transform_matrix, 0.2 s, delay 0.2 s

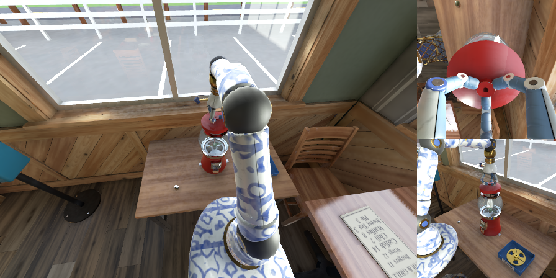R 556 38 419, 0 1 -100, 86 -50 0, 26, tips 0 -22 131, 18 9 131, -18 9 131. Base. Head -7 49. Camera 18 142 884, 66 -8 -75, -12 -99 0
matrix: 0.504 0.864 0.004 0.556 0.864 -0.504 0.009 0.038 0.009 -0.001 -1.000 0.419; gripper: 0.026; thumb: 0.000 -0.022 0.131; index: 0.018 0.009 0.131; middle: -0.018 0.009 0.131
base: 0.000 0.000 0.000
head: -0.121 0.849

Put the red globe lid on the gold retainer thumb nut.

matrix: 0.511 0.860 -0.006 0.557 0.860 -0.511 0.001 0.037 -0.002 -0.006 -1.000 0.414; gripper: 0.011; thumb: 0.000 -0.016 0.127; index: 0.007 0.002 0.123; middle: -0.007 0.004 0.124
